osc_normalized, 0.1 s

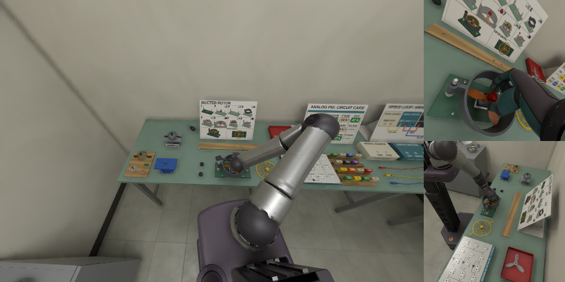R 430 -75 85, 0 0 -100, 90 -44 0, 30, tips 15 24 124, 23 69 125, 7 69 125, -10 40 66, -22 39 60. Base. Head -10 52. Camera 16 140 896, 61 -11 -79, -17 -99 0

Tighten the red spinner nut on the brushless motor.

[-0.001, 0.001, -0.004, 0.000, -0.003, 0.346, 0.39, 0.000, 0.000, 0.000, 0.000, 0.000, 0.000, 0.000, 0.000, 0.000, 0.000, 0.000, 0.000, 0.000, 0.000, 0.000, 0.000, 0.000, 0.000, 0.000, 0.000]
